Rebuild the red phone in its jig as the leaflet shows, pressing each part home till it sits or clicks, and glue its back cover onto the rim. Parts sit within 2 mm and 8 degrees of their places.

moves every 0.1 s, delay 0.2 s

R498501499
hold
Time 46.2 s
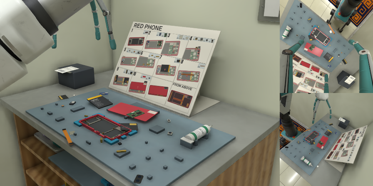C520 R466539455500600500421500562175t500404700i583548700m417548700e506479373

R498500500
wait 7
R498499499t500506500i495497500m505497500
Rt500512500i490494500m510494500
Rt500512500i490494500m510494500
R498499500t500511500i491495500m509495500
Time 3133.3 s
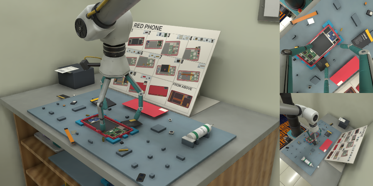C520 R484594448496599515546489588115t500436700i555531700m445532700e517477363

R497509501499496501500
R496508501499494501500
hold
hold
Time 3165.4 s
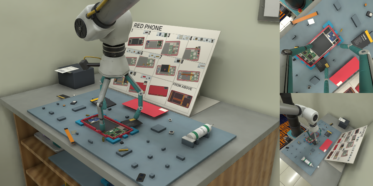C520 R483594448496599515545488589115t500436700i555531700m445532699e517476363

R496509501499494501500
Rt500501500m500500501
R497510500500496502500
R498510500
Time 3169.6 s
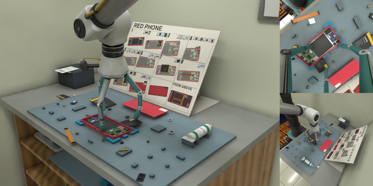C520 R483595449496599513540489591116t500435699i555531700m443532699e516477366

Rt500502501
hold
hold
Rm503501501
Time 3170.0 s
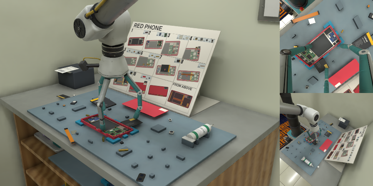C520 R483595449496599513540489591116t500436699i555531700m444534700e516477366

hold
Rm502500501
Rm502499501
R498509498
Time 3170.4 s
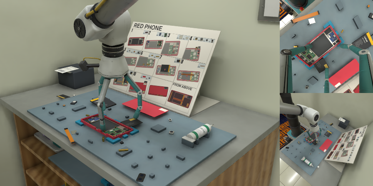C520 R483595449496599513540489591116t500436699i555531700m445534699e516477366

R499504498501502502500e500499500
R500499497501505501500m502498501
R500498497t500502501
R499498497501503501500m500496501
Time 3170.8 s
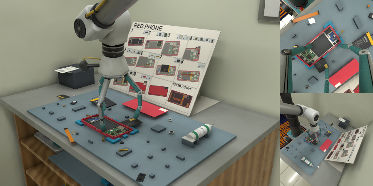C520 R483595449496599513541489590115t500436700i555531700m446535700e516477366

Rt500499500m499497501
R498500499m498498500
hold
Rt500499499m498500499
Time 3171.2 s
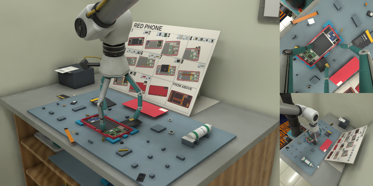C520 R483594448496599514545489589113t500437700i555531700m446531701e517476364

R499502499
R498506499
R498510499500499500500
R497511500500497500500m498501500
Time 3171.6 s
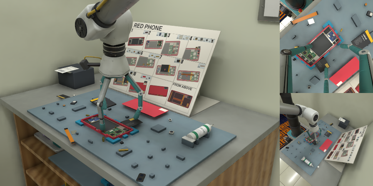C520 R483594448496599515545489589114t500436699i555531700m445531700e517476364

R496511501500494501500
Rt500501501
hold
Rm502504501
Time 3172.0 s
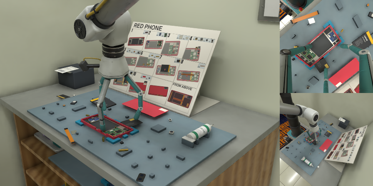C520 R483595449496599514541489590116t500435699i555531700m442530698e517476365

Rm503504502
Rm504504502
hold
R498510499m504504502
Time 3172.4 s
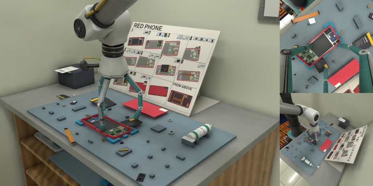C520 R483595449496599513540489591116t500435699i555531700m442531699e516476366

Rm504503502
Rt500502501
Rm504503502
hold
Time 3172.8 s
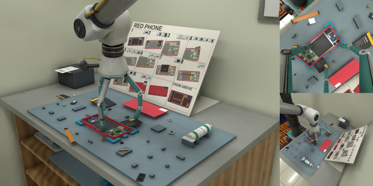C520 R483595449496599513540489591116t500435699i555531700m443532699e516476366

Rm504502502
hold
hold
Rm504500501
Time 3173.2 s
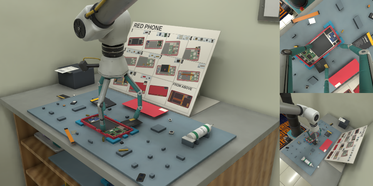C520 R483595449496599513540489591116t500436700i555531700m444534700e516476366

hold
Rt500502500m503499501
R498509498
R500504497501502502500
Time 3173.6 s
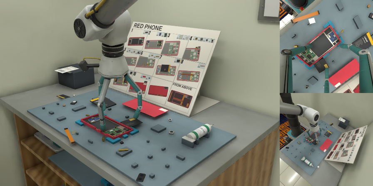C520 R483595449496599513540489591116t500436700i555531700m445534699e516476366

R500499497501505502500m503498501
R501498497m502497501
R499498498502503501500
Rt500499500m499497500
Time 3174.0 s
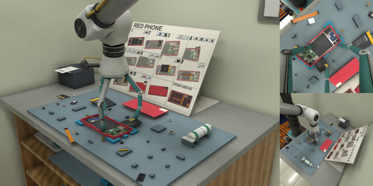C520 R483595449496599514543489590113t500437700i555531700m448534700e517476365

Rm498498500
R498501499500500500500m498498500
Rt500499500m498499500
R499502499m498500500
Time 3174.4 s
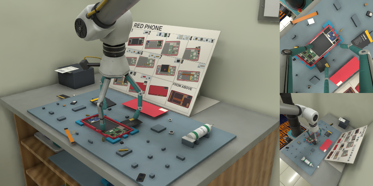C520 R483594448496599515545488589113t500437700i555531700m447531700e517476363

R499506500m498500499
R498510500m497500499
R497510501499497501500m497501499
R496511501499494501500
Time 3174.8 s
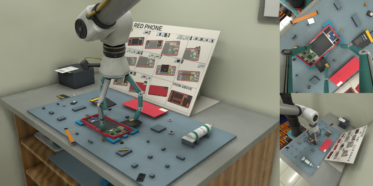C520 R484595448496599515545488589114t500436700i555531700m446531699e517477363

R496510501
R497510500m499503502
Rt500501500m501504502
R498510499501499502500m502505502
